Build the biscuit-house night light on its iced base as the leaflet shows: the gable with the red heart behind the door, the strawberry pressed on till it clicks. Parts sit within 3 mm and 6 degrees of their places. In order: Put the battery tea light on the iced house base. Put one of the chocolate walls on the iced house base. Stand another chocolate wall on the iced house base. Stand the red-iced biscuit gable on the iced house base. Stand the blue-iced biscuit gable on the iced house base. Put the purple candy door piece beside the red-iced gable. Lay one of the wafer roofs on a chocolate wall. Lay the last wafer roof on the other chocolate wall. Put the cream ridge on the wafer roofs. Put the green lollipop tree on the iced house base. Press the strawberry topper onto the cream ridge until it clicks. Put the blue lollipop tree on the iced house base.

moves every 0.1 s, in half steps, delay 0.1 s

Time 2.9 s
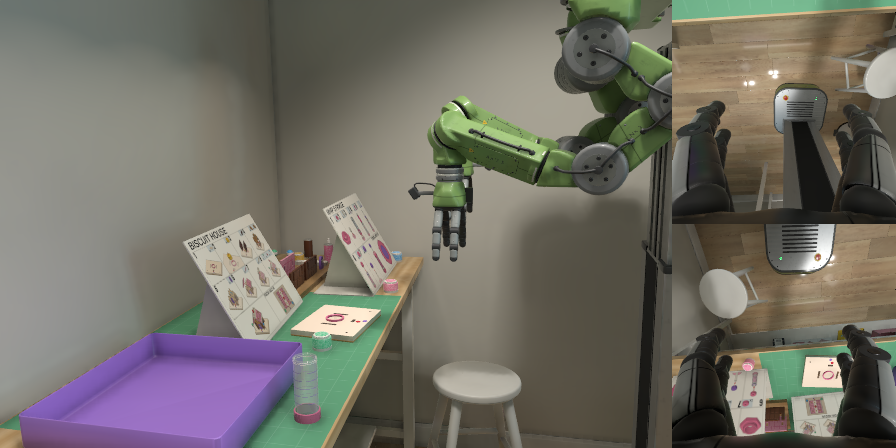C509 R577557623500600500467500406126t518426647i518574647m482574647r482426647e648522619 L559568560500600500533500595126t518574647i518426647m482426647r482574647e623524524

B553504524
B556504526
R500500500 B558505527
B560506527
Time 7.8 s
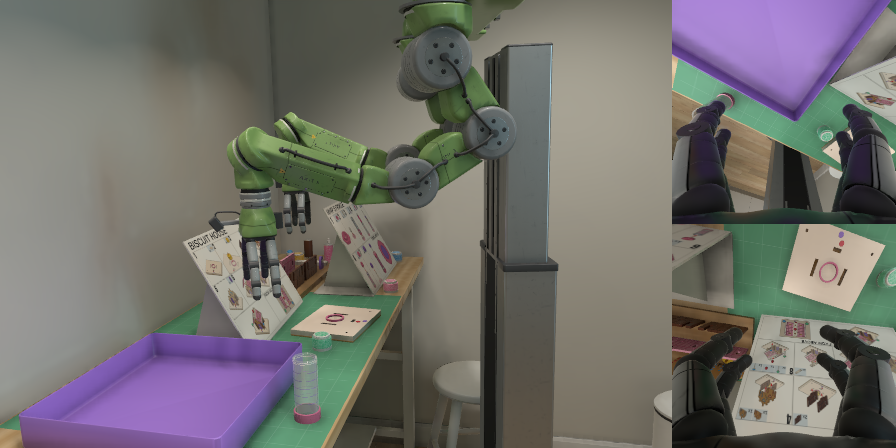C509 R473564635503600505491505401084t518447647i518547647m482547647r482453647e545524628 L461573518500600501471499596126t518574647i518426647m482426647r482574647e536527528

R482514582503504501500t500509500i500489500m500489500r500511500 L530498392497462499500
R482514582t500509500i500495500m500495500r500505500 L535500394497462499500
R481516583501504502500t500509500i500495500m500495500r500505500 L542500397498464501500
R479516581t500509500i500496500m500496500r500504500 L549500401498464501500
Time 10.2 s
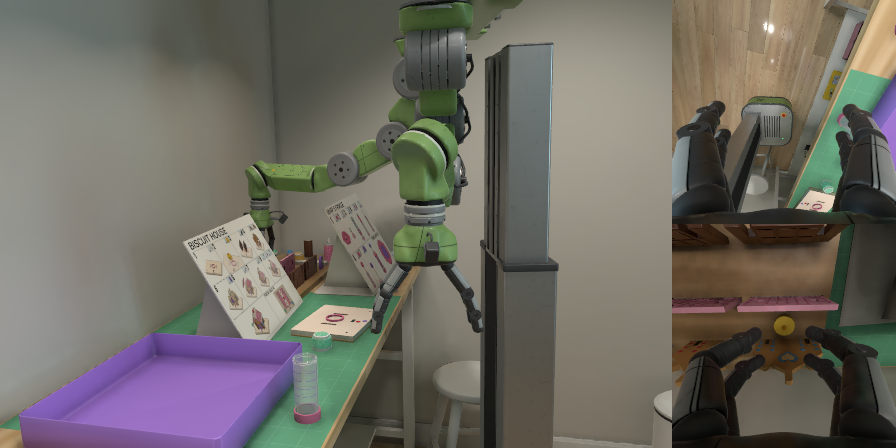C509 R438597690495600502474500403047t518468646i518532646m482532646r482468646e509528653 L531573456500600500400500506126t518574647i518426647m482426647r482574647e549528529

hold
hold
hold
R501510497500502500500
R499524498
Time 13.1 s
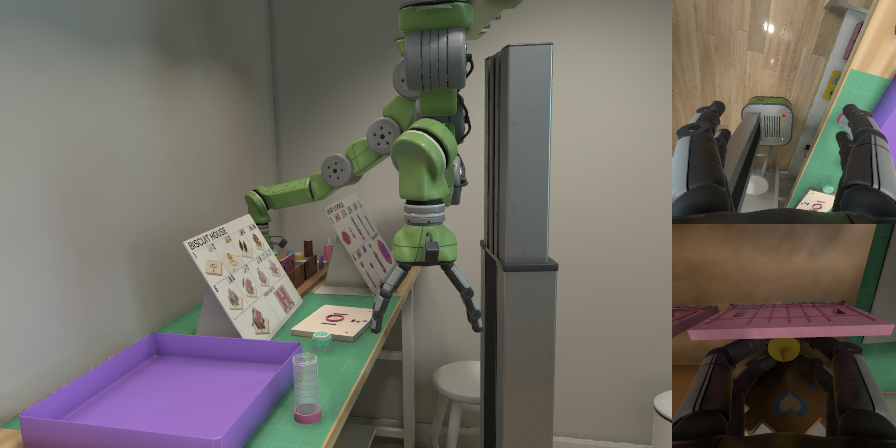C509 R437616691495600502473500404018t519483646i518517646m482518646r482483646e505529655 L531573456500600500400500506126t518574647i518426647m482426647r482574647e549528529

R504492500i500482493m500482493r500518493
R504480500i500484493
R502458499501500502500
R503434498503500505500
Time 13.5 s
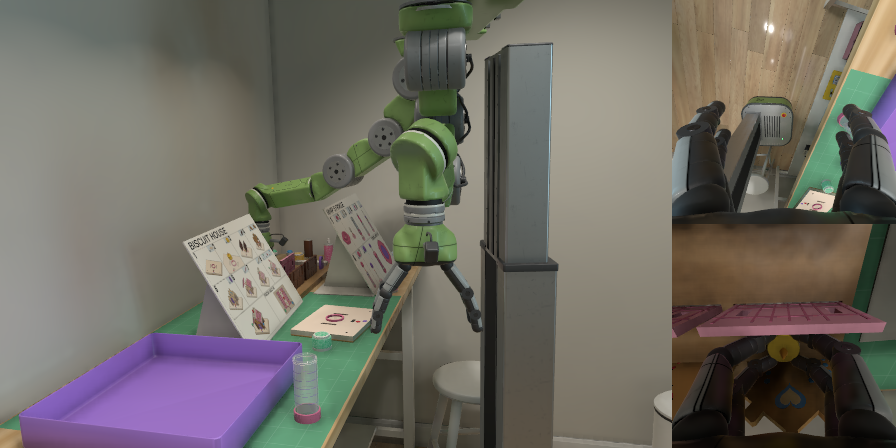C509 R437613691495600502473500404014t519485646i518515645m482515645r482484646e506530655 L531573456500600500400500506126t518574647i518426647m482426647r482574647e549528529

R510414494504498507500
R519400488504498507500
R531400481505496504500
R546408472506494501500
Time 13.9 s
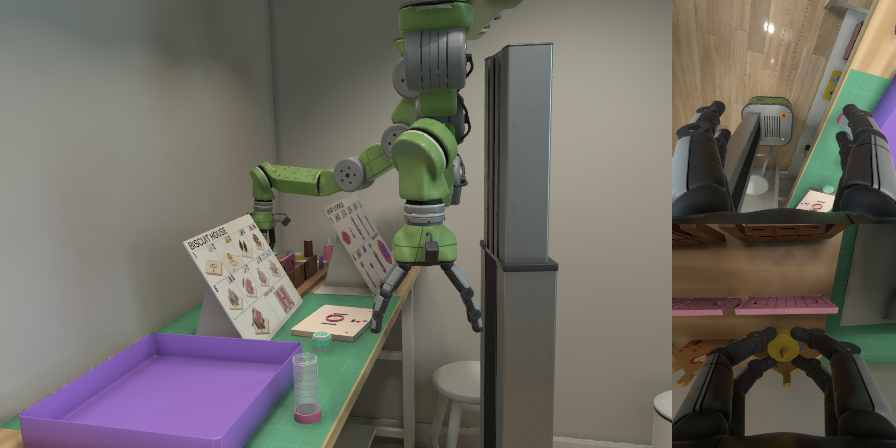C509 R440594689489599505474502403014t519485646i518515645m482515645r482484646e513532651 L531573456500600500400500506126t518574647i518426647m482426647r482574647e549528529

R560426460502494496500
R575450451502492492500
R583472440502490487500
R580488432499490487500e560498460 Le500502500
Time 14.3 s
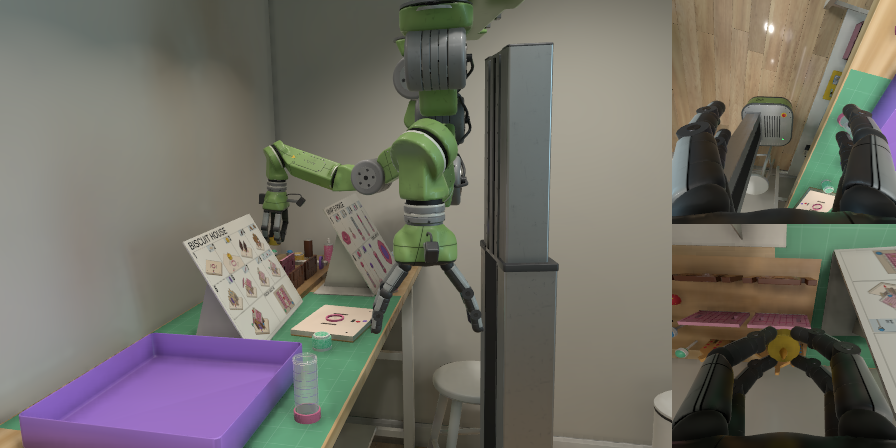C509 R453581680491599508480506402014t519485646i518515645m482515645r482484646e525534643 L531573456500600500400500506126t518574647i518426647m482426647r482574647e549528529

R572500423497490488500
R564512413495490489500
R554522408496490490500 L503500501
R545528406496488493500
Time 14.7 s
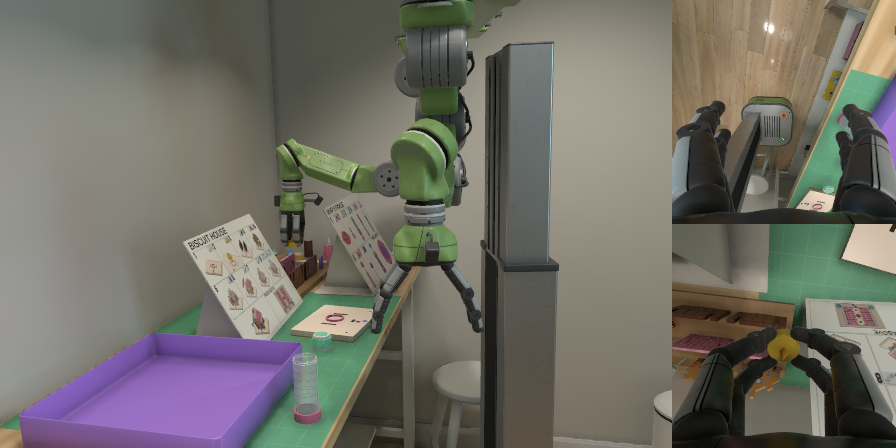C509 R468581663498600506487506401014t519485646i518515645m482515645r482484646e538534635 L531573456500600500400500506126t518574647i518426647m482426647r482574647e549528529

R543534405494488494500
R543536405493490497500
R544536407494490499500
R546536408496490500500
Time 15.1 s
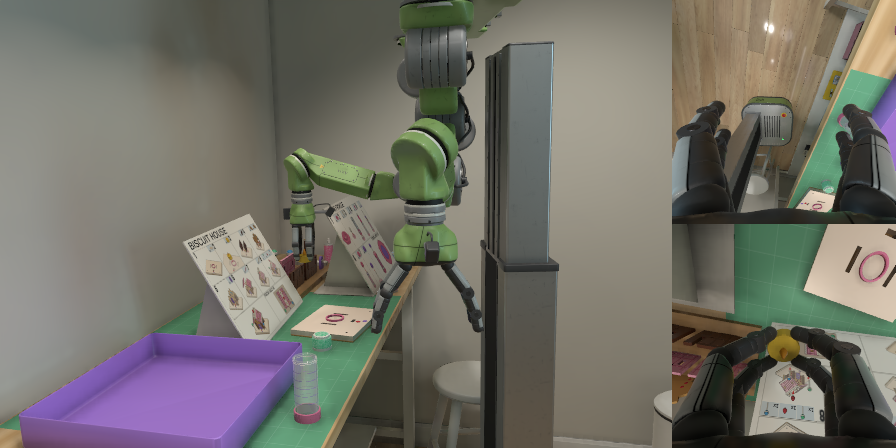C509 R477588643500600503495503400014t519485646i518515645m482515645r482484646e550538629 L531573456500600500400500506126t518574647i518426647m482426647r482574647e549528529

R547536409497488502500
R547538409495488503500
R549540411495490503500
R548544414495490503500
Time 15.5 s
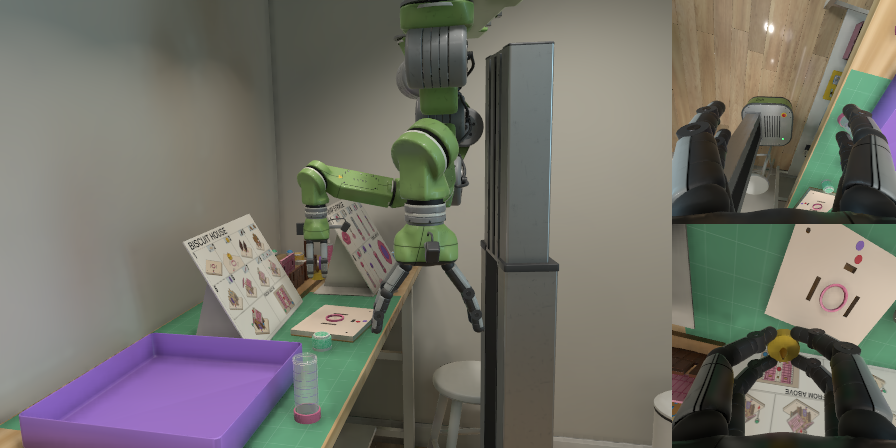C509 R486596623498600502503502400014t519485646i518515645m482515645r482484646e562541628 L532573456500600500400500506126t518574647i518426647m482426647r482574647e549528529

R545548420496490505500
R538548429498490504500
R529544444497492502500
R517532466497494502500
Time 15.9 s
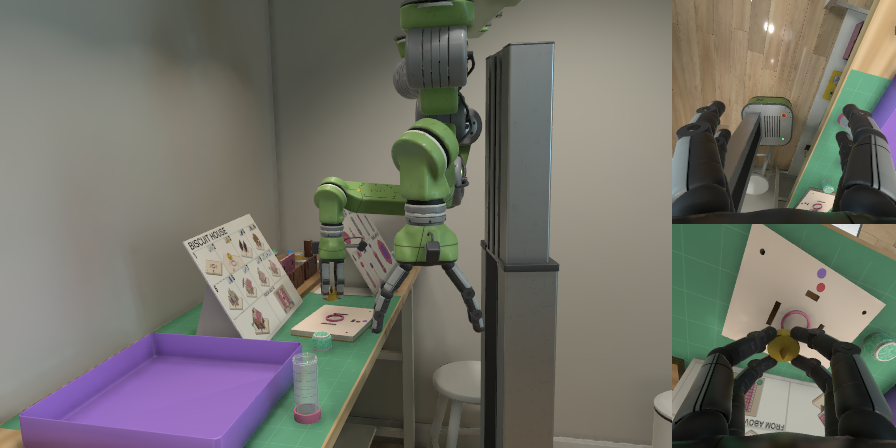C509 R495606607496600501510501401014t519485646i518515645m482515645r482484646e570543633 L532573456500600500400500506126t518574647i518426647m482426647r482574647e549528529

R508520483
hold
R502502499
Rt499511495i501485493m501484493r501517492
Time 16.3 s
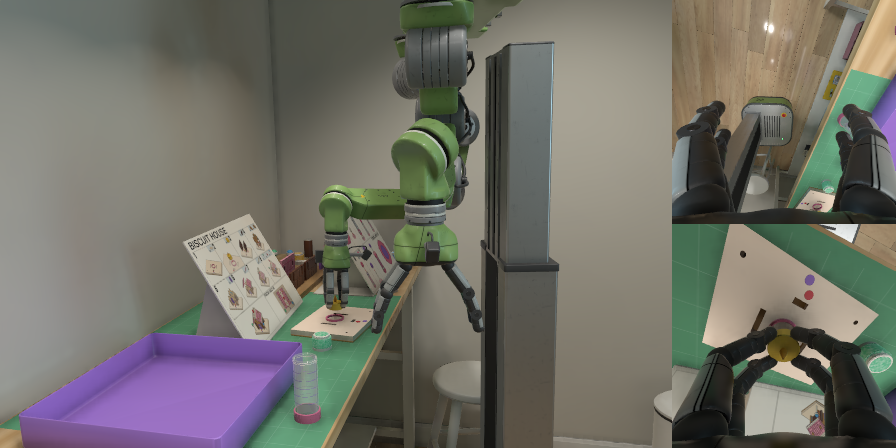C509 R496609604495600500512500401014t519485646i518515645m482515645r482484646e570544634 L532573456500600500400500506126t518574647i518426647m482426647r482574647e549528529

hold
Ri501485494m501485494r501517493
hold
R499500503
Ri501484494m501484494r501517493
